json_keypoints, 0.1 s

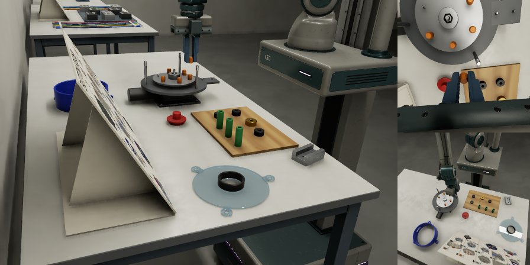R 465 -35 159, -1 1 -100, -100 6 1, 13. Base. Camera 897 981 431, -38 -82 -42, -91 40 4
{"arm": {"points": [466.0, -35.6, 279.3, 481.8, -35.6, 159.2, 448.8, -33.5, 159.4]}, "base": [0.0, 0.0, 0.000]}

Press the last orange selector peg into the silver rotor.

{"arm": {"points": [494.0, -90.7, 274.2, 503.2, -91.1, 154.1, 483.2, -90.3, 154.3]}}
